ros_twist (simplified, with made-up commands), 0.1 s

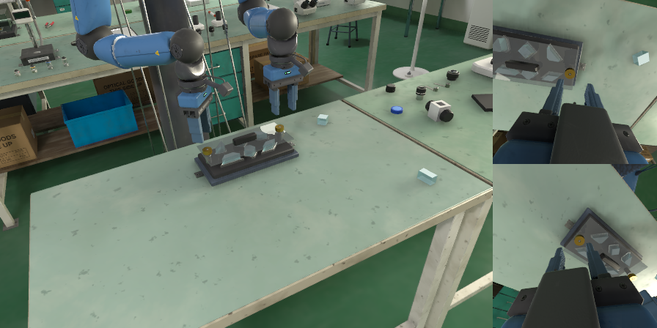R 280 -139 131, 0 0 -100, -60 80 0, 43. L 325 102 133, 1 0 -100, 21 98 0, 43. Base. Camera 1024 -517 596, -68 46 -57, 60 79 -7

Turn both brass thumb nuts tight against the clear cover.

right_twist: {linear: {x: 0.087, y: -0.168, z: 0.074}, angular: {x: 0.00, y: 0.00, z: 0.00}}
right_gripper: {position: 0.043}
left_twist: {linear: {x: 0.082, y: 0.162, z: 0.065}, angular: {x: -0.01, y: -0.02, z: 0.64}}
left_gripper: {position: 0.043}
cmd_vel: {linear: {x: 0.000, y: 0.000}, angular: {z: 0.00}}
